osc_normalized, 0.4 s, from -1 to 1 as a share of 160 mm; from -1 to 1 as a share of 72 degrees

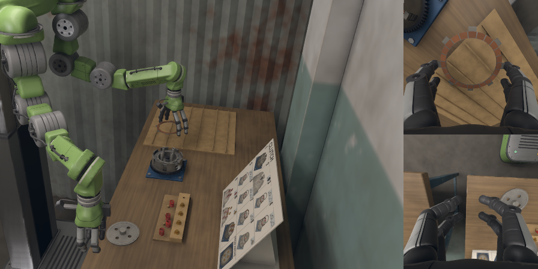R 404 -571 122, 0 0 -100, -8 100 0, 31, tips 18 -24 147, 18 23 146, -18 23 146, -18 -23 146. L 511 191 83, 0 1 -100, -71 70 1, 119, tips 18 68 148, 18 -67 148, -18 -71 147, -18 72 147. Base. Camera 716 -1354 975, -4 86 -51, 99 9 8

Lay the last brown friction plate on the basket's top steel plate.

[0.000, 0.000, 0.000, 0.000, 0.000, 0.000, 0.51, 0.000, 0.000, 0.000, 0.000, 0.000, 0.000, 0.000, 0.000, 0.000, 0.000, 0.000, 0.000, 0.083, -0.618, 0.085, 0.000, 0.000, 0.000, -0.66, 0.000, 0.000, 0.000, 0.000, 0.000, 0.000, 0.000, 0.000, 0.000, 0.000, 0.000, 0.000, 0.000, 0.000, 0.000]
